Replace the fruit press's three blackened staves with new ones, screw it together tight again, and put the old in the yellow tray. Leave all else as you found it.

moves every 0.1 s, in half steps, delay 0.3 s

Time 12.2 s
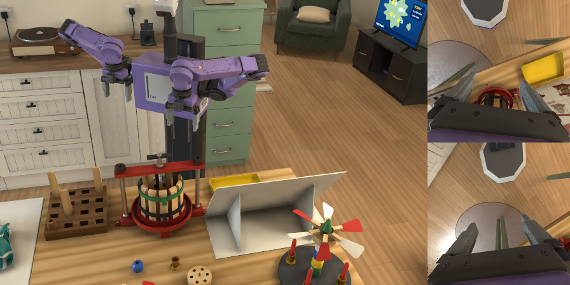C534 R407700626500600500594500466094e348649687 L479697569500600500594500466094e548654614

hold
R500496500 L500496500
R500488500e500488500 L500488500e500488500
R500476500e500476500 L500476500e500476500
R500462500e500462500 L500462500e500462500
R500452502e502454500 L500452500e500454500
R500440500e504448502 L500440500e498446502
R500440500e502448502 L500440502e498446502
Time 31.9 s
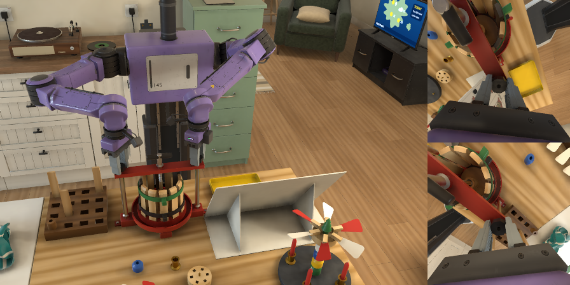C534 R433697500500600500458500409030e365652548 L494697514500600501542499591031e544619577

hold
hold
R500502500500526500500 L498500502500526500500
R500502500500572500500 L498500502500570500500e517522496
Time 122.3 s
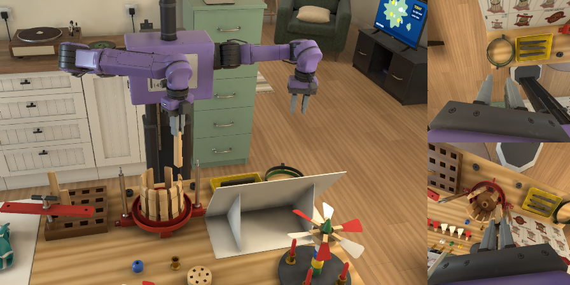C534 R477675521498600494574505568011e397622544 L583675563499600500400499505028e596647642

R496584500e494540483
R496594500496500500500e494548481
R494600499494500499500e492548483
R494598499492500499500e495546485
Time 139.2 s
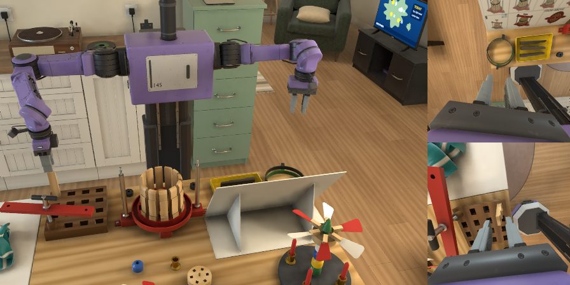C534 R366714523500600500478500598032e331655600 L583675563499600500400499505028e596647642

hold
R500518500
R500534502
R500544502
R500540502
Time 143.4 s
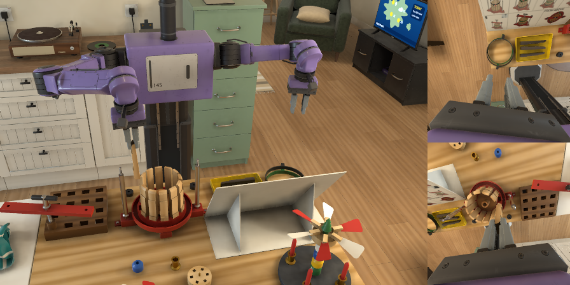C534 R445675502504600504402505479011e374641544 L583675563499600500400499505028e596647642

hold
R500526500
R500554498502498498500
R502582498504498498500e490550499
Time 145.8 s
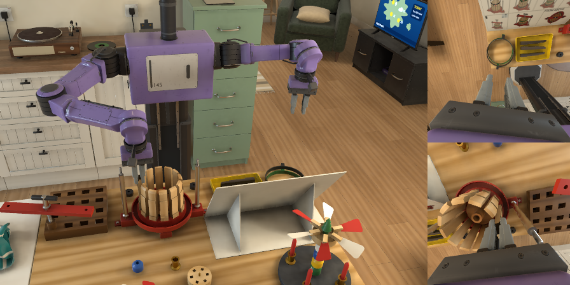C534 R447710503501600501402501478011e374659544 L583675563499600500400499505028e596647642

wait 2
R502506502
R502514502
R502520502
R500520502
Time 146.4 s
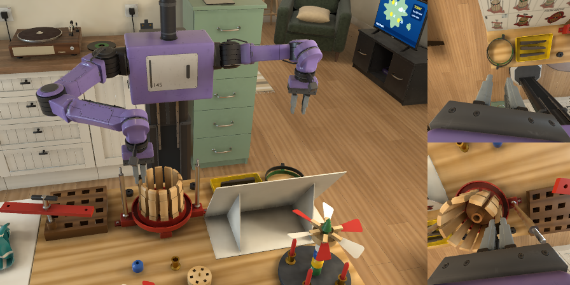C534 R447710503500600499402500478011e374659544 L583675563499600500400499505028e596647642

R500514500
hold
hold
R500500502
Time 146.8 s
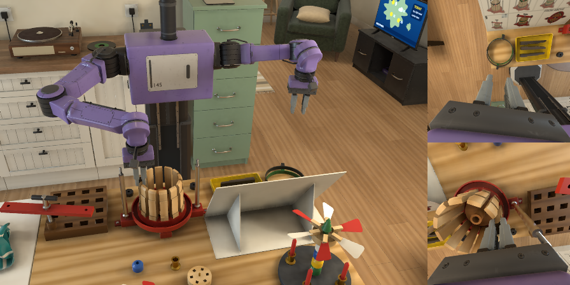C534 R447714503500600499402500478011e374660544 L583675563499600500400499505028e596647642

hold
R500500502500500500515
Re498508502
hold
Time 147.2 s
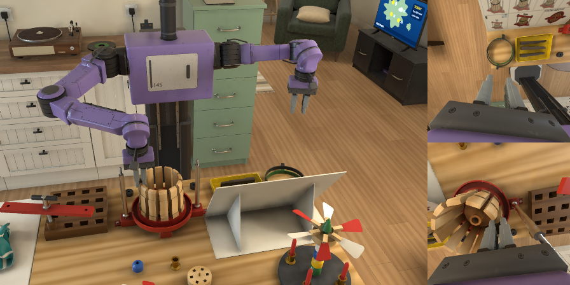C534 R447714503500600500402500478011e374660544 L583675563499600500400499505028e596647642

hold
R500494500 L500506502
R500470500 L501538512498500500500
R498440502 L499576526496500500503
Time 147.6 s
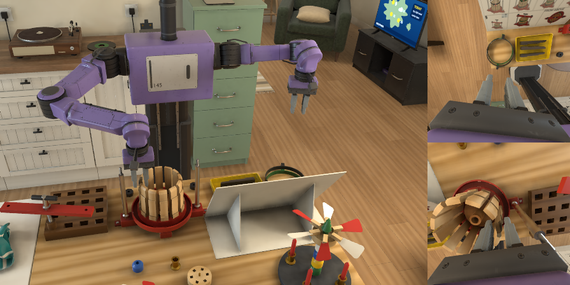C534 R447714504500600500402500478026e374661544 L583675563499600500400499505028e596647642

R491414511 L498610538494500499500
R479404528e475456510 L498628546494500499500e493526548
R456410556e447460525 L497638548492500501500e482532577
R432422578e425464545 L497640548492500501500e478532576
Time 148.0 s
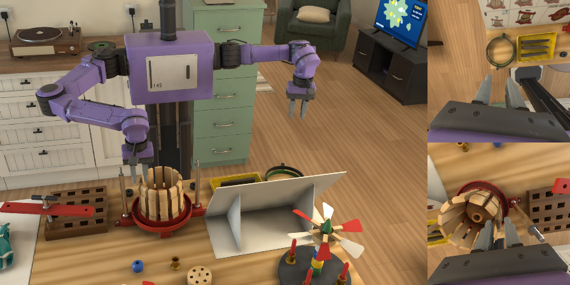C534 R447706504500600500402500478026e373656544 L583687566500600498400500505031e595651649

R413440590502500500500e410468561 L496640546490500501500
R399452587e402478577 L496638544492500499503
R383460563e405490587 L498634540494500499500
R366460533 L499626534494500499500
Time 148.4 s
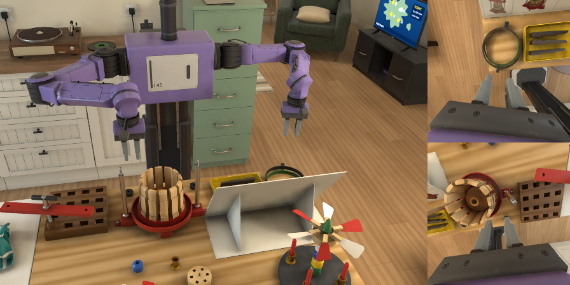C534 R437690516500600499402500478026e361649551 L583713575499600494400499505031e592657662

R355460500 L500604524
R351462479 L499576514
R357466464 L499542506498500500500
R368470457
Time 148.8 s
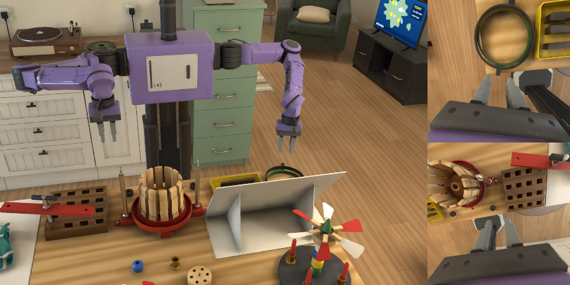C534 R417684524501600499402500478026e348648563 L582734581499600490400500505034e590659667

R394476457
R419482466
R454490479
R479496490
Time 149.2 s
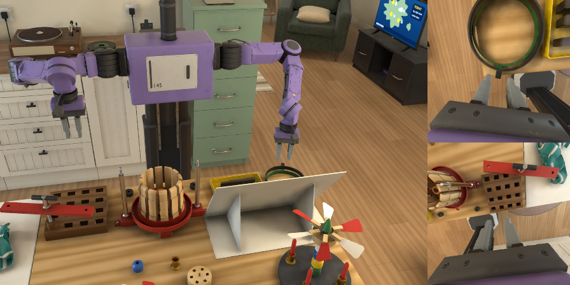C534 R390677517501600500402501478026e338648578 L582742582499599489400500505034e590659667

hold
hold
hold
L502520500
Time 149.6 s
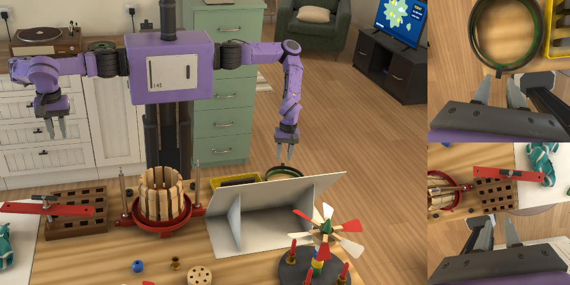C534 R384676514500600500402500478026e338648578 L582742582499599489400500505034e590659667

L504538500
L504550500
L502544500500502500500
L500530500
hold
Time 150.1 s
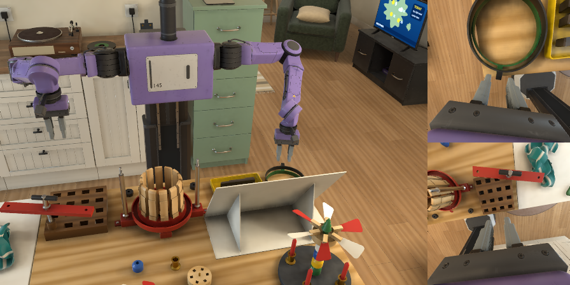C534 R384676514500600500402500478026e338648578 L582746582499599490400500505034e591659665

hold
hold
hold
L502500500500500500466
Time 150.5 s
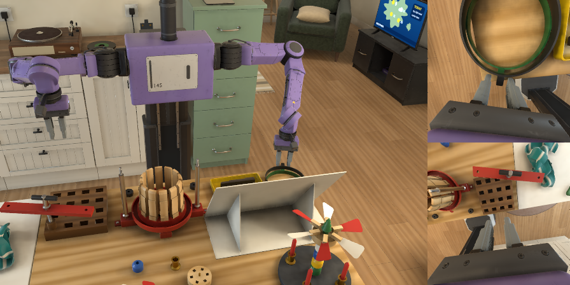C534 R384676514500600500402500478026e338648578 L582751582499599490400500506034e592659663

hold
hold
hold
L500496500
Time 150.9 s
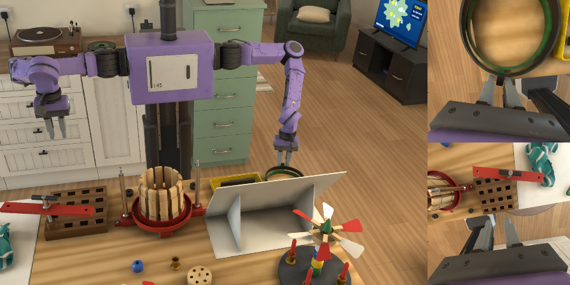C534 R384676514500600500402500478026e338648578 L583751582499599490400500506013e591659663

L498474500
L498448500
L498416500
L498390500
L496368498
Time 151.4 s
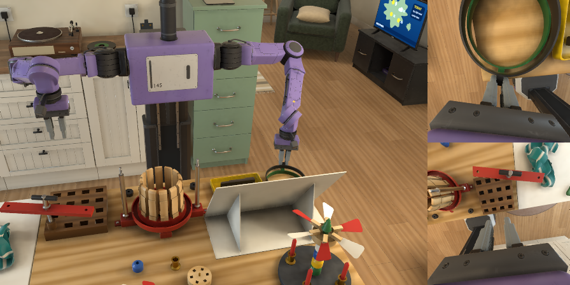C534 R384676514500600500402500478026e338648578 L583748582499599490400500506013e591659663

L493354493
L485346488
L475346484500498500500
L462350476
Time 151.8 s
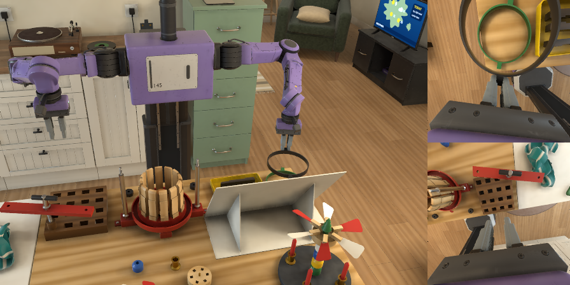C534 R384676514500600500402500478026e338648578 L582724582499599489400500506013e588659671

L447356467500496500500
L428372453502496502500
L411394441500494502500
L392426429500492502500
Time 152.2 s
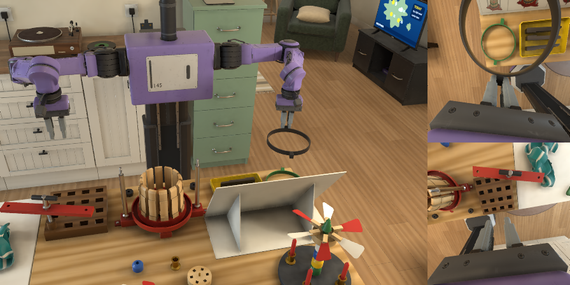C534 R384676514500600500402500478026e338648578 L576697578500599489400500504013e591657665

L379456422500492500500
L369478421500492500500
L363492420498492500500
L359498426498490502500
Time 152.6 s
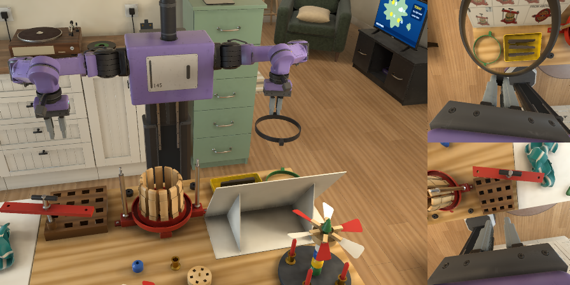C534 R384676514500600500402500478026e338648578 L558681566500600490400500499013e596649643

L356500430498490502500e456460355
L353500437498490502500e441466360
L351502441498492502500
L350502447498492502500
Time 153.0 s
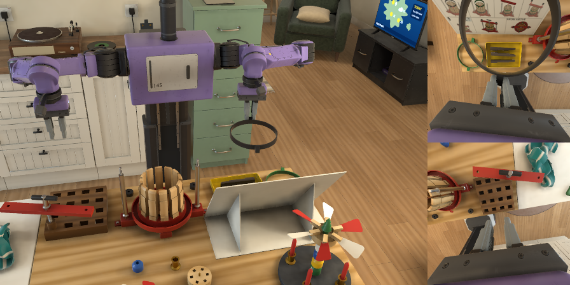C534 R384676514500600500402500478026e338648578 L536680554501600491400501494013e593641623

L348500453498492502500e402466388
L345500459498490502500e392472397
L345504463498490502500e382478408
L347512463498490502500e377486420
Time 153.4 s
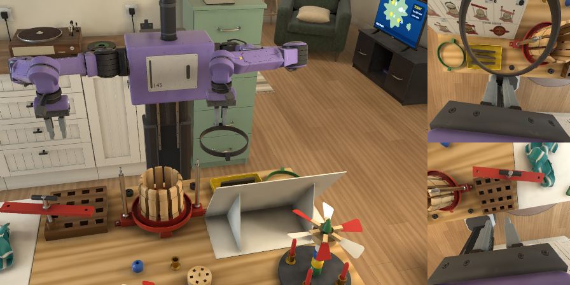C534 R384676514500600500402500478026e338648578 L506681542502600491401501488013e576633592

L351522465496492502500e372494431
L360542468496492502500e379512442
L378562472498492502500e390528453
L410582479e417544464
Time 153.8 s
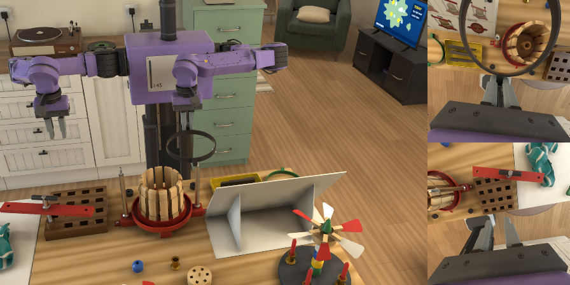C534 R384676514500600500402500478026e338648578 L481682536502600491402501483013e559629579

L443594486498496502500e448552475
L473588493
L492572497
L500542498
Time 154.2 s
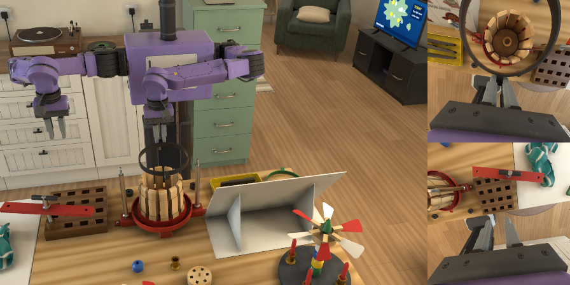C534 R384676514500600500402500478026e338648578 L460693532503600491402501478013e538633570

hold
hold
hold
hold
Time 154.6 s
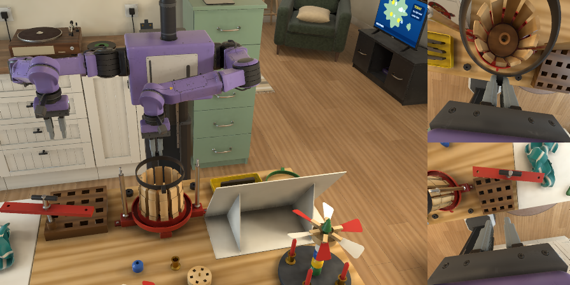C534 R384676514500600500402500478026e338648578 L458705531502599490402500478013e535641567

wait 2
L500514500
L500528500
L500540500
L500542500e498528496
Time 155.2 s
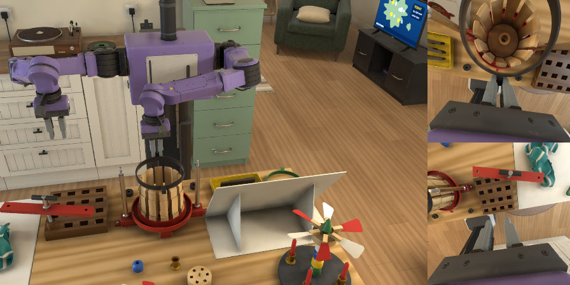C534 R384676514500600500402500478026e338648578 L458705531502599490402500478013e535641567

L502542500
L500542500
L502540500
L500538502
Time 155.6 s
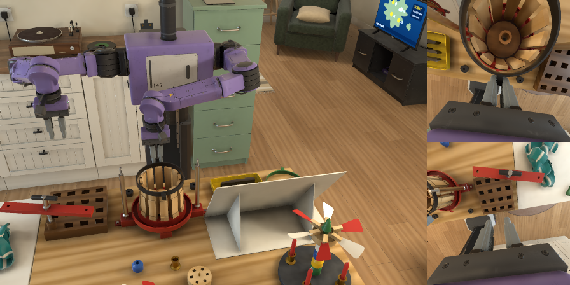C534 R384676514500600500402500478026e338648578 L458713531502599490402500478013e534645567

L500526500
hold
hold
hold
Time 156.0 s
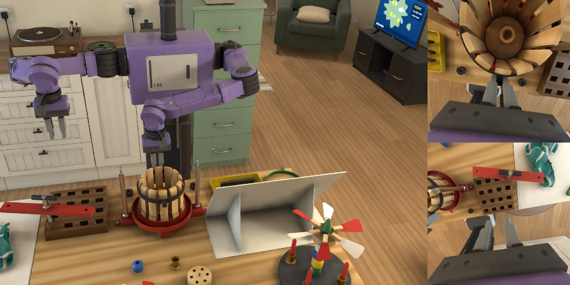C534 R384676514500600500402500478026e338648578 L458720531502599490402500478013e534648566

L502518502
L502538500e498528498
L500552500
L500552500
L500550500
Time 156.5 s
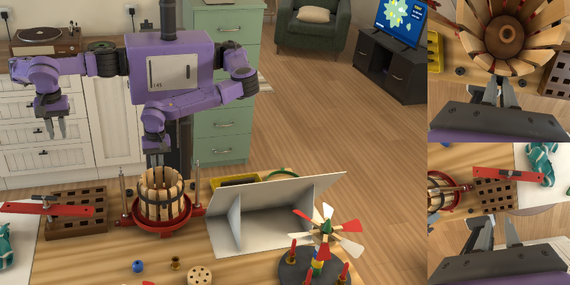C534 R384676514500600500402500478026e338648578 L458721531502599490402500478013e534649566

L500546502
L500530500
hold
hold
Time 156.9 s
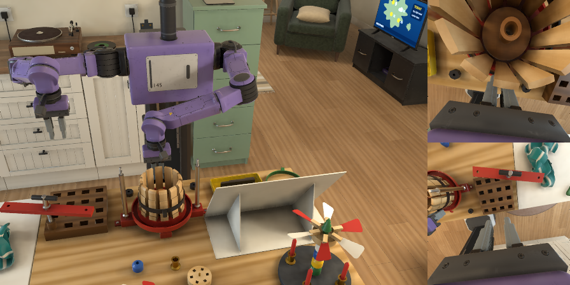C534 R384676514500600500402500478026e338648578 L458731531502600490402500478013e533655566

hold
L502500500500500500515
hold
hold
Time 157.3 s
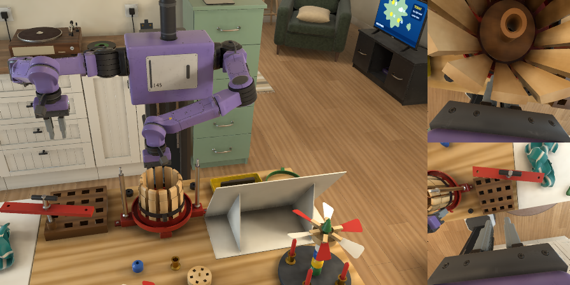C534 R384676514500600500402500478026e338648578 L458735531502599490402500478013e532657566

hold
L500494500
L500472500e506490501
L502448502e508478499
L517444508500502500500
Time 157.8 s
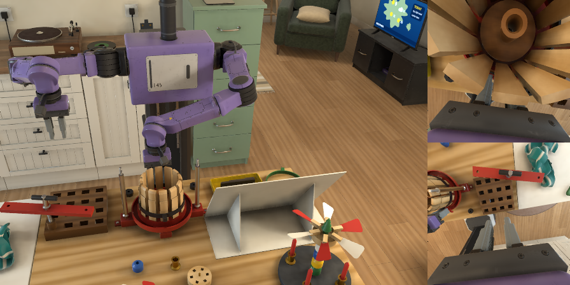C534 R384676514500600500402500478026e338648578 L458735531502599490402500478028e532657566

L540458518
L581478532500504500500e583480518
L616492544500508500500e619484536
L641504554500510500500e639494554
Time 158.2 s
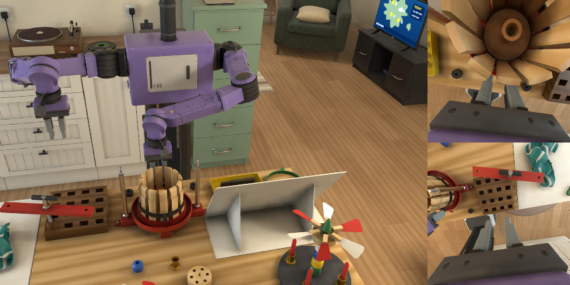C534 R384676514500600500402500478026e338649578 L460727532502599490402500479028e534654566

L649510559502510500503e642500570
L651514561502508498500e638506586
L651516559502508498500e629508601
L651520559502510498500e623510619
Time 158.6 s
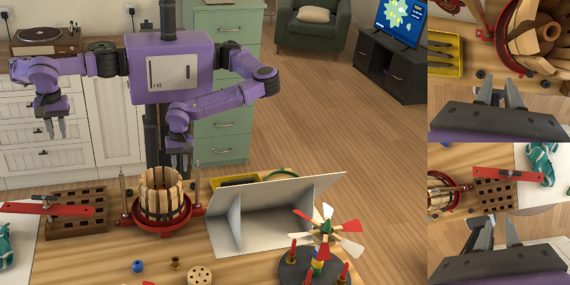C534 R384676514500600500402500478026e338648578 L481726540501599489401499483030e553650572

L651520561502510498500e610512631
L651520561500510498500e596514648
L651522561500510498500e579514658
L651524559500510498500e560516667
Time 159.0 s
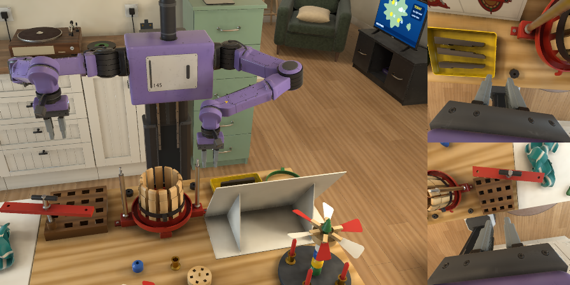C534 R384676514500600500402500478026e338648578 L508728550500599489401499489031e578652590

L651524559502508498500
L651524559502508498500
L651526559502510500503
L651530559500510500500
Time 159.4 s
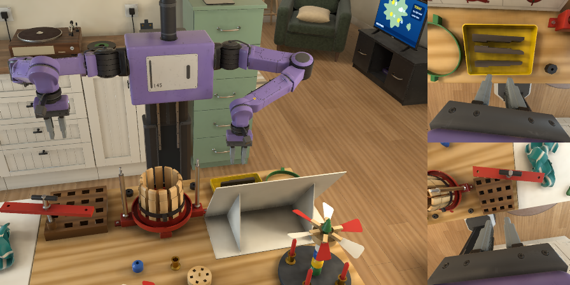C534 R384676514500600500402500478026e338648578 L535732561500599489400499495031e593654619

L647532559500510498500
L631534553500508498500
L608536543500506498500
L574540527
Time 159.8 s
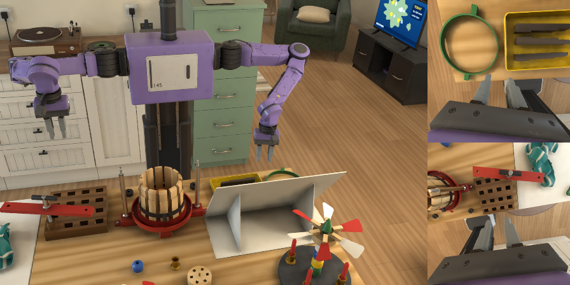C534 R384676514500600500402500478026e338648578 L563737572499599489400499501034e595656648

L541538514500502498500
L516526506
hold
hold
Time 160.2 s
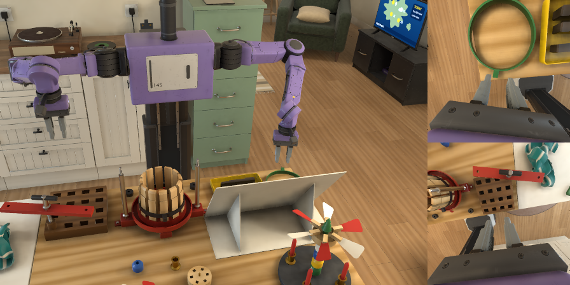C534 R384676514500600500402500478026e338648578 L582745580499599489400499504034e592656662

hold
hold
hold
hold
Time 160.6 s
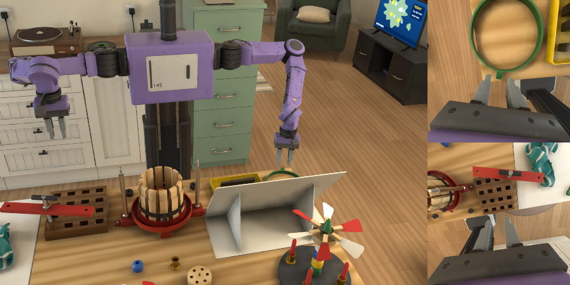C534 R384676514500600500402500478026e338648578 L582746580499599489400500505034e592656661

L500518502
L500536502
L500548502
L502542500
L500528500
hold
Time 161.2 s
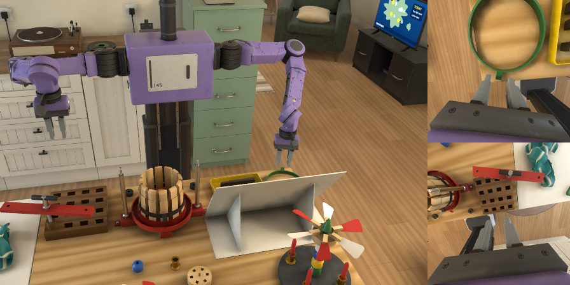C534 R384676514500600500402500478026e338648578 L582750580499599489400500505034e593656659

L500502500500502500500
hold
hold
L500500500500500500466
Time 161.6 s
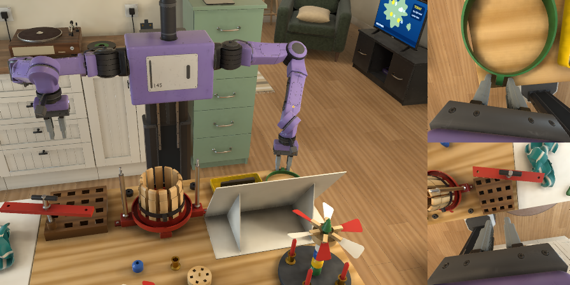C534 R384676514500600500402500478026e338648578 L582755580499599489400500505034e593657657

hold
hold
hold
L500494500
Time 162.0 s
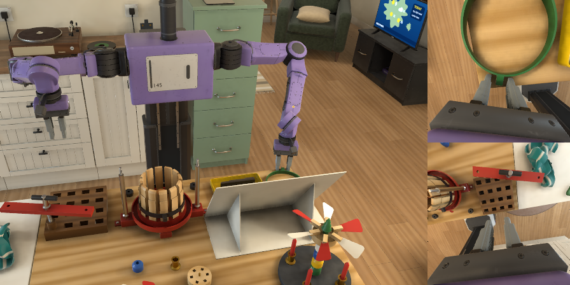C534 R384676514500600500402500478026e338648578 L582755580499599489400500505013e593657657

L500474500
L500448500
L498414500
L498388498
L496364498e486490541
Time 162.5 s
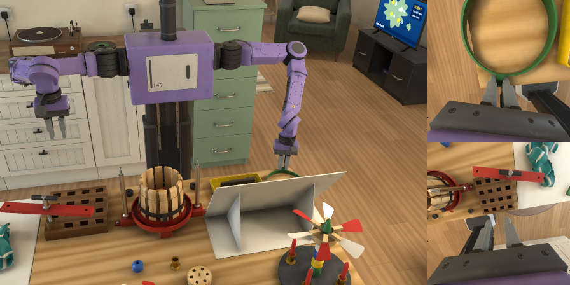C534 R384676514500600500402500478026e338648578 L582752580499599490400500505013e593657659

L492350495e487494531
L487344491502498500500e496490516
L479342486
L468346479
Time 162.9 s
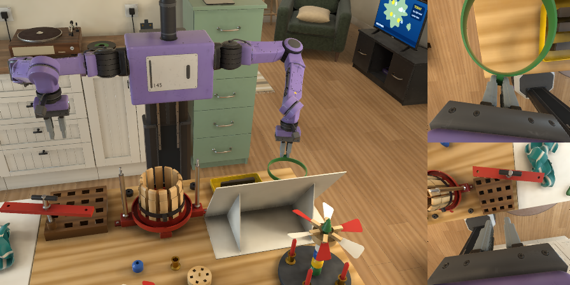C534 R384676514500600500402500478026e338648578 L582731580499599489400500505013e590655667

L455352469500498500500
L436364458500496502500
L419382448500494502500
L398412436500492502500
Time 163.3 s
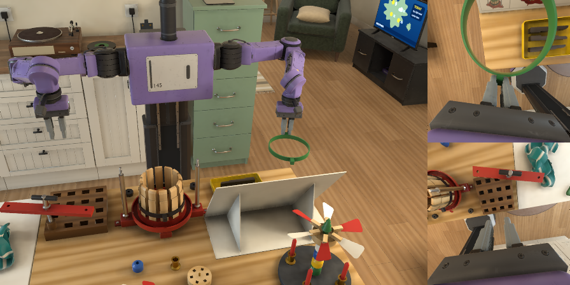C534 R384676514500600500402500478026e338648578 L578703577500599490400500504013e591654664

L383442426500492500500
L369470421500492500500
L363488420498492500500
L359498424498492502500
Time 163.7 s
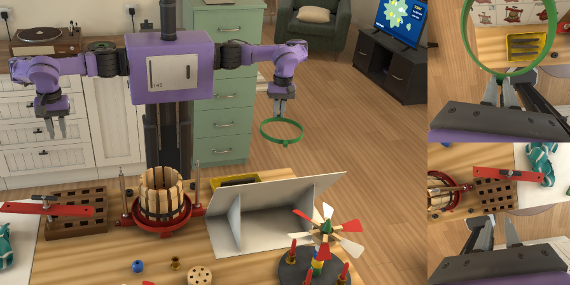C534 R384676514500600500402500478026e338648578 L565684569500599490400500501013e595651650

L356500430498490502500e456470353
L353500437498490502500e442474358
L349500441498490502500
L348500447498492502500
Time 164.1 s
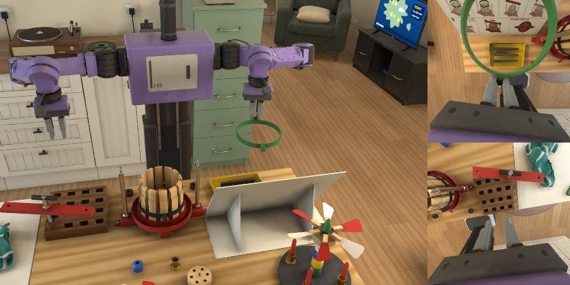C534 R384676514500600500402500478026e338648578 L541681554501600491400500495013e594644622

L346500453498492502500e401472384
L345500459498492502500e390474395
L343504463498492502500e383480406
L345510465498490502500e377484420
